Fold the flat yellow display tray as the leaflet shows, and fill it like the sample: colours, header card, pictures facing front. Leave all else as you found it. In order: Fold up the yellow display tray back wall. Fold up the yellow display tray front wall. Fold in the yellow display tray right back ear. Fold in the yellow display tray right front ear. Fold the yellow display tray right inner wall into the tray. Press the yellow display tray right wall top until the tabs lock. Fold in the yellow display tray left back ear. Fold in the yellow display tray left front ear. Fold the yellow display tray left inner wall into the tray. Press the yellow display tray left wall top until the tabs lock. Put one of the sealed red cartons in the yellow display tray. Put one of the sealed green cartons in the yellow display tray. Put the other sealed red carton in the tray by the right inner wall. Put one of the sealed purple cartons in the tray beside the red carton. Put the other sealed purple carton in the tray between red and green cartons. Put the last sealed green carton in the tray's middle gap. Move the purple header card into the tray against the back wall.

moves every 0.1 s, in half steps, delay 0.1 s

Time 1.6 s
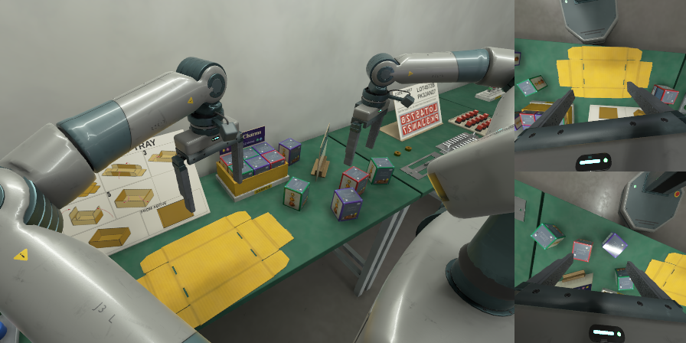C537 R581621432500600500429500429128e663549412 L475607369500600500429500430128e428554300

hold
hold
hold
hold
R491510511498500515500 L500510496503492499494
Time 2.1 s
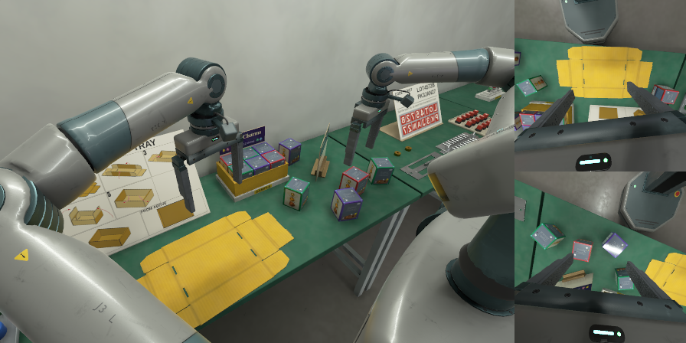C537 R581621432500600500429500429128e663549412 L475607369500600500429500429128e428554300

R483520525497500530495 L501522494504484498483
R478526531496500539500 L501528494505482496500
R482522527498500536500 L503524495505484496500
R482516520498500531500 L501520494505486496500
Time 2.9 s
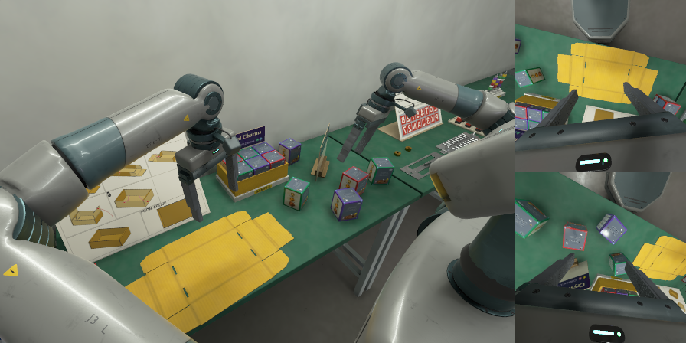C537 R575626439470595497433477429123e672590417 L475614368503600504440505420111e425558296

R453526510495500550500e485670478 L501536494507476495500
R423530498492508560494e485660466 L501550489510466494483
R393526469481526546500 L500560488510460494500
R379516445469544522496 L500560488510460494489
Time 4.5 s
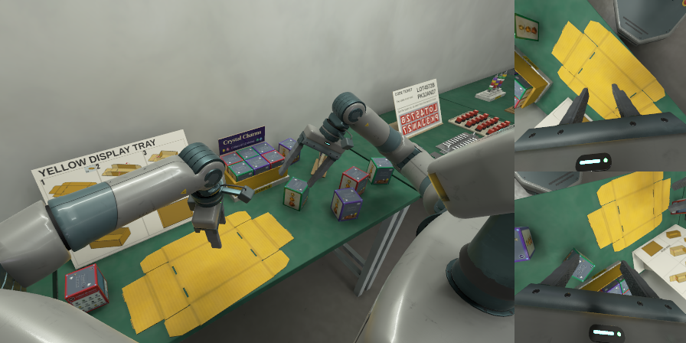C537 R527637418455589494411455500099e622628436 L474639366501597523495523403057e417570286

R354526422476568461497e300416520 L497564489515456502489
R352532425480568461500e316398508 L496564491515456502500
R351538430484566463496e325390493 L496564491515456502489
R352546437487564465500e327402473 L495564493514456503500
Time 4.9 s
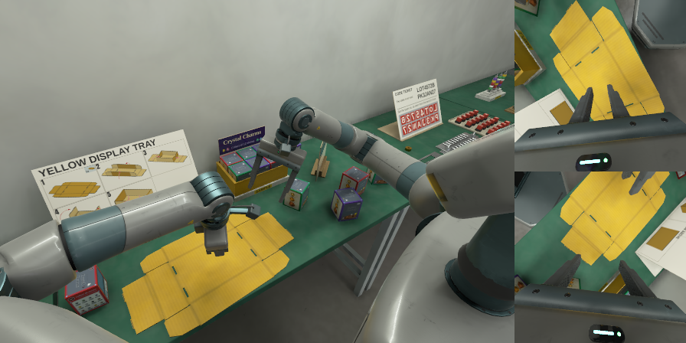C537 R502641406475597494411479540093e586617440 L473650364493595530519531407035e416576287

R351552443490562469497e329428454 L495566493513456505489
R350562448493558471500e331464434 L496564495513456505500
R355574452496550475496 L498562496512458507497
R362592459498538478500 L498546496510466506500
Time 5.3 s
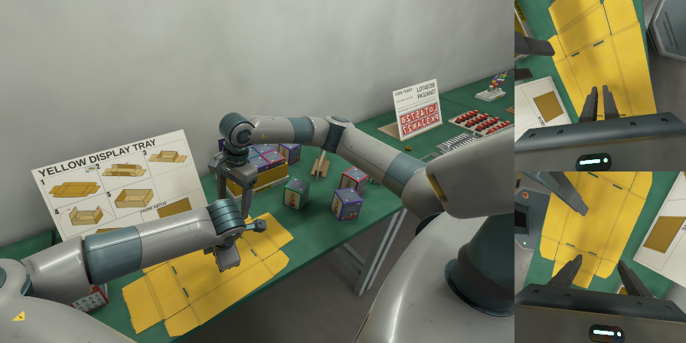C537 R477649396493600494428499570086e556603433 L472662363483592535541539417013e417585291

R378602468500524484500 L499530497507478504500
R411592479
R446568490
R477538496
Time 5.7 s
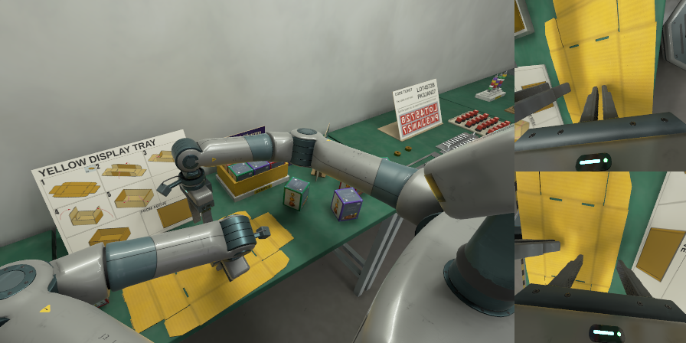C537 R456665390505600495442508581082e533607418 L472668363475590536552544427010e418592295

R496518500499500502497
R500506500499500502497
hold
hold
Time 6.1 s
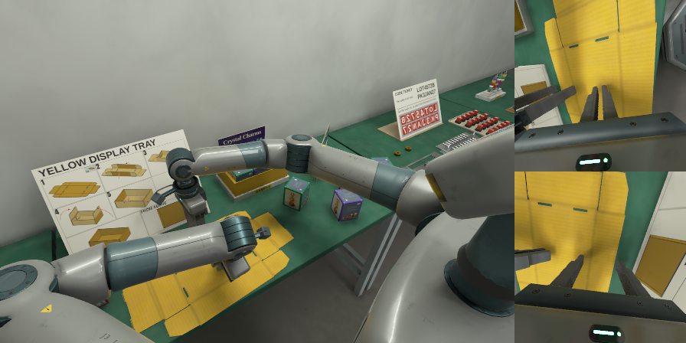C537 R453670390505600495442507581079e531609416 L472668363475590536552544427010e418592295

hold
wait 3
R504498500 L503498499
R504496500
L505498498
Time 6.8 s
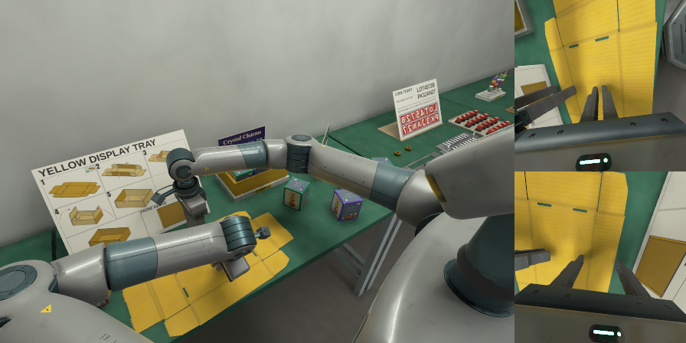C537 R453670390505600494442507581079e531609416 L472668363475590536552544427010e418592295

hold
hold
hold
R504516500500502500500 L498514503
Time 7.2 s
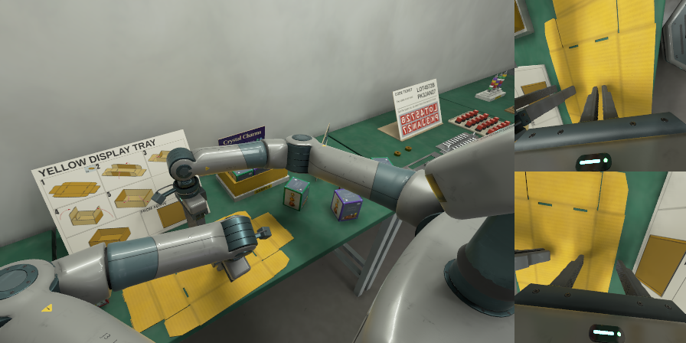C537 R453670390504600494442507581079e532609416 L472668363475590536552544427010e418592296

R504530500 L497530505
R507532499 L496536507
R507518495 L499528506
R511508488
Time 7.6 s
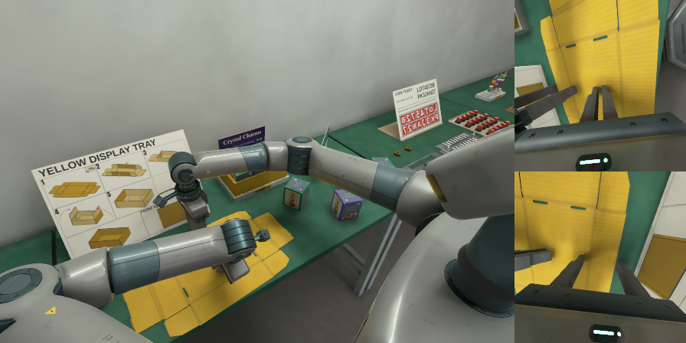C537 R454673390504600495443507582079e532611416 L471671364475590536552544427010e418595296

R514508483
R514506483498500499500
R513502485 L500516504
R512496486
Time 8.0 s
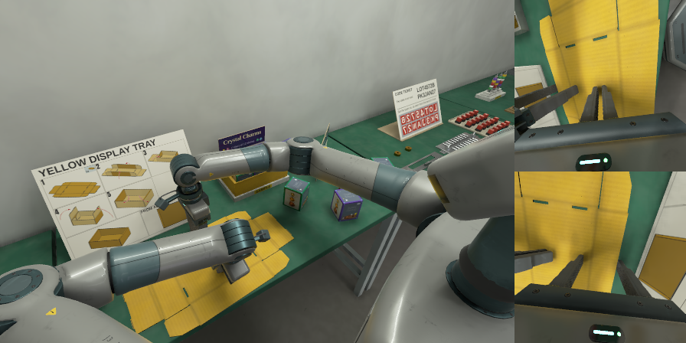C537 R454673389502600497443504582081e533611417 L471672364475590535552543426010e418595296

R511490488
R512482486
R512478486
R514472483
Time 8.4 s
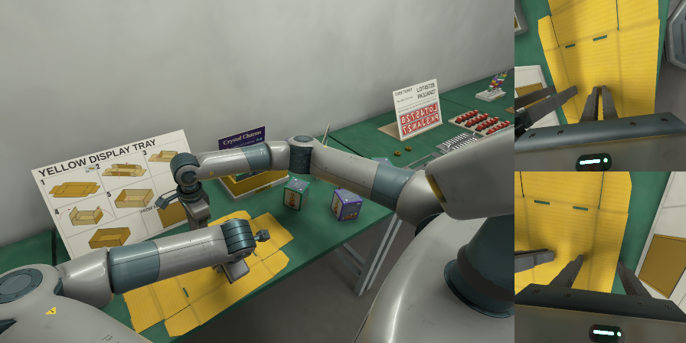C537 R454672389502600497443504582081e533611418 L471672364475590535552543426010e418595296

R515470481
R518466476
R522466473
R525464468492500493500 L500516504502500501500
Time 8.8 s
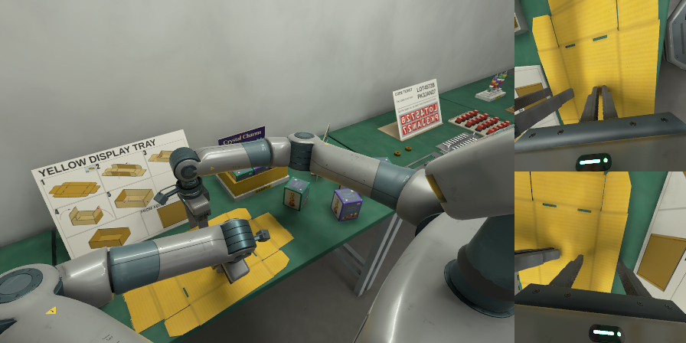C537 R455667388502600497443504582081e533608418 L471672364475590535552543426010e418595296

R527466465487500490494
R528468463481500485500e493482496
R529476461474500481488e490480494
R528486463469500478500e488484493
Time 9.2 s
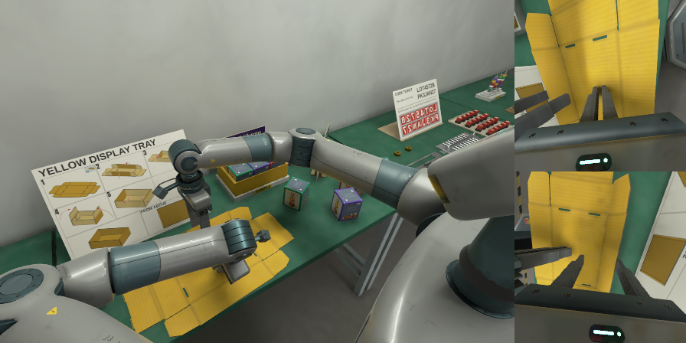C537 R458659384504600493443509582067e533605418 L472672364475590535552544426009e418595296

R528498463466500474488e485496489 Le503506499
R528510463466500474500e487514486
R528522463470500476490e489520487
R527534465472500480500e494530490
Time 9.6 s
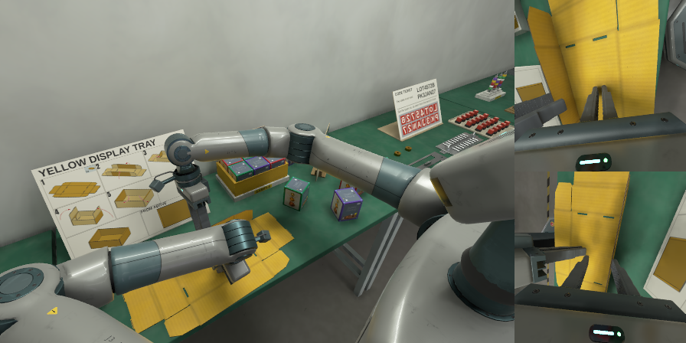C537 R462656378516596477445528579045e531601417 L472672364474590536552544427009e419594296

R524542470477500484490e497532494 L500516504
R516550479484500488500e499540493
R513544485489500491494e501536494
R511538488e497528494
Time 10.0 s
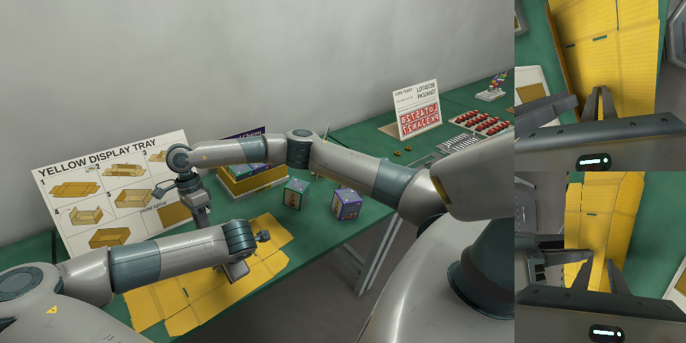C537 R465662374524591466448542575028e531605416 L472672364475590535552543426010e419594296

R508538491495500497500
R507538492
R506538494497500498500
hold
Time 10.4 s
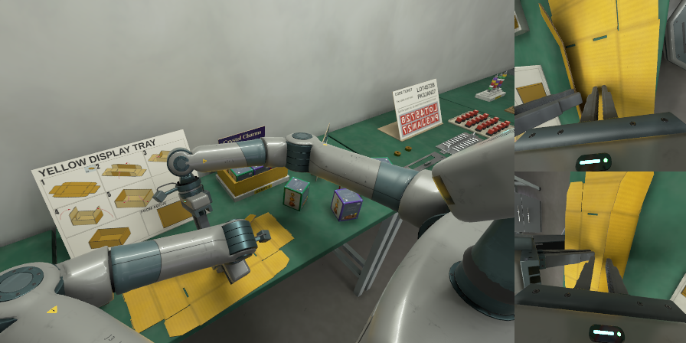C537 R465664373525590463449544574027e531607416 L472672364474590536552544426009e419594296

R504534498
hold
hold
hold
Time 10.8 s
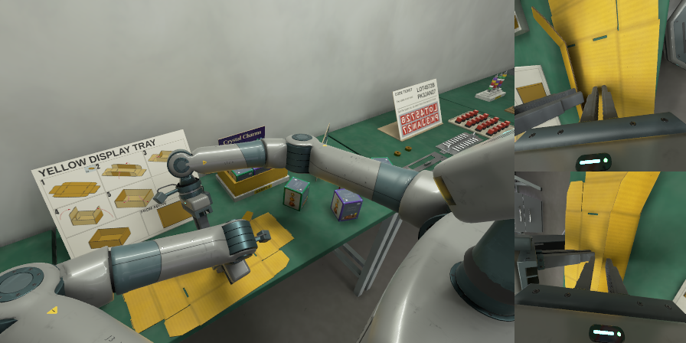C537 R466665373526589463449545573026e531608416 L472672364474590536552544426009e419594296

hold
R502528501
hold
hold
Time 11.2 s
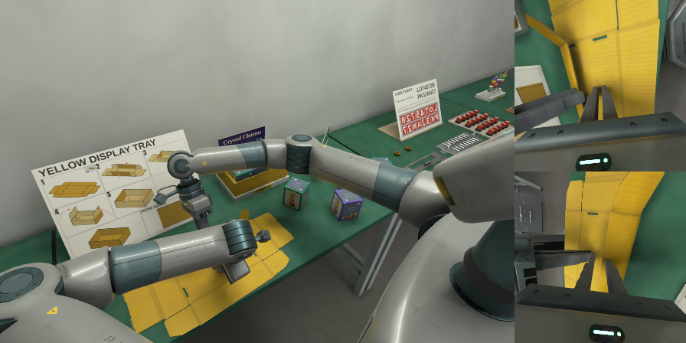C537 R466666372526589463449546573026e531609416 L472672364474590536552544426009e419594296

hold
hold
hold
hold
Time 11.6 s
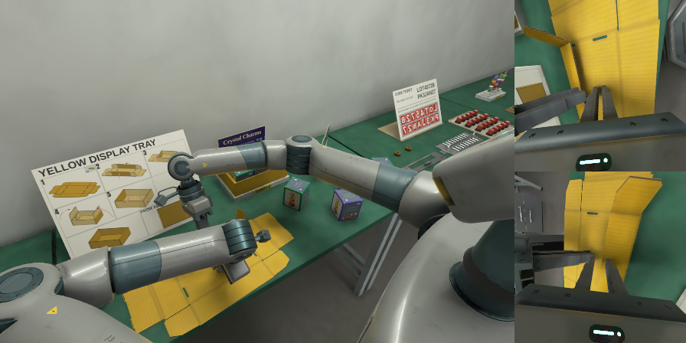C537 R466667372526589462449546573026e531610415 L472672364474590536552544426009e419594296

R495498509 L500514504
R493480512502500501495 L500512504
R492460514
R495446509500500500492e493458501
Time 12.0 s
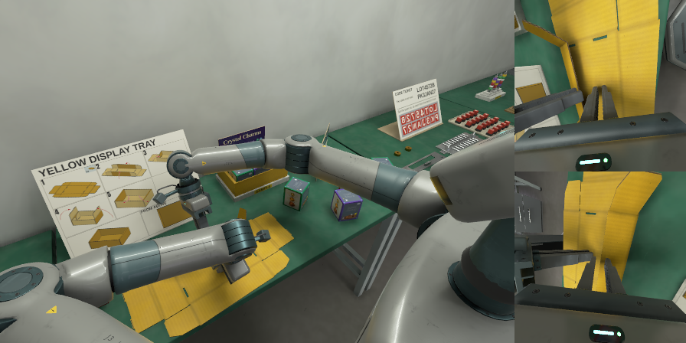C537 R465665374526589463449545573022e531609415 L471672364475590535552543426010e419594296

R497440505502500501500
R501444503503500502496 L500506504
R503462499 L502478501
R503484499 L505448496498500499533
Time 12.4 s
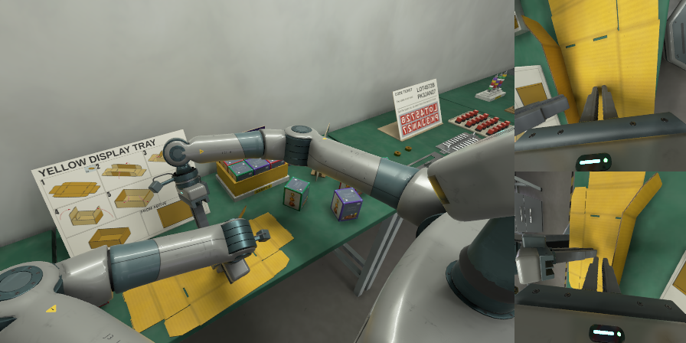C537 R464656374525590464449544574010e530602416 L471671364475590535552543426010e418594296

R499516506 L521442475484500488500
R491540516 L537456452469500478540
R484554523 L544484442461500471524
R481554530 L538506448461500471525
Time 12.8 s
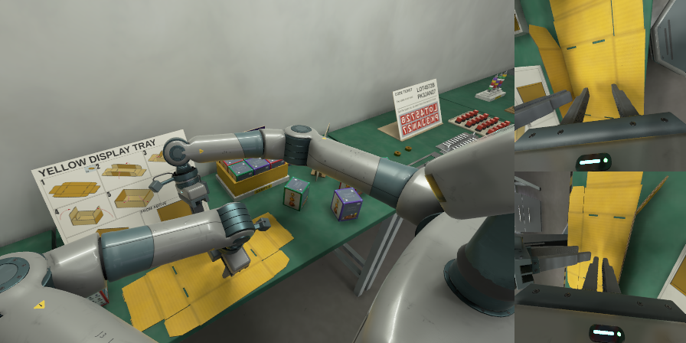C537 R463658376525590464449544574010e530602416 L475664359482595525555531422066e418587295

R482544529 L529520461469500478500
R486534524 L521530471475500483500
R495524509 L516530479485500489500
R504522498 L511526488
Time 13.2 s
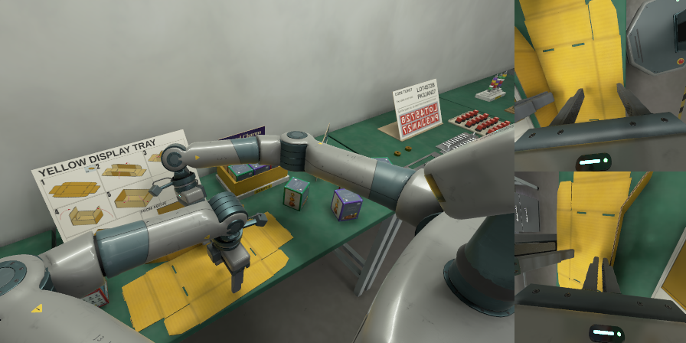C537 R460666381526590464449544574010e528605414 L479667353494600508557510419080e418588295

R511520485 L506516494497500498500
R517520478
R516516479
hold
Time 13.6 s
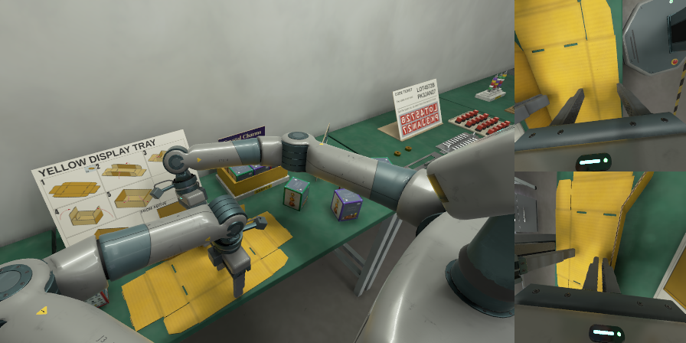C537 R461667379525590465449543574009e528606414 L480670352496600505557507418080e418591295

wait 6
L500500500
hold
hold
R501500503
R495486509
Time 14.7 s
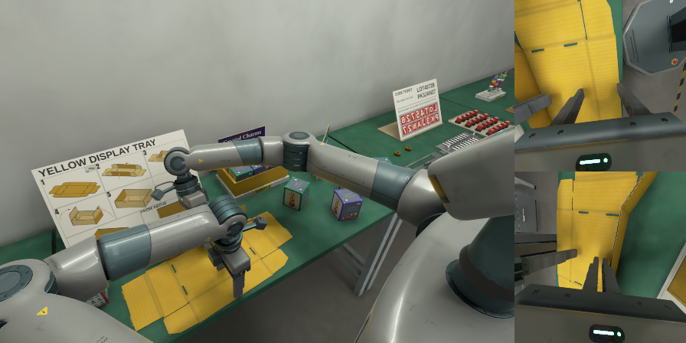C537 R462667378524591465449542575009e529606415 L480670352496600505557507418080e418591295

R487484523
R480486532
R480490532
R484494523
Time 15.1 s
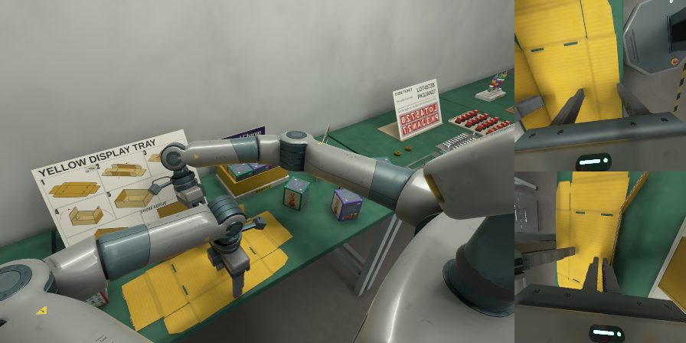C537 R459665382525590464449544574010e527605413 L480670352496600505557507418080e418591295

R498496508
R509498492
R521502475
R526508466
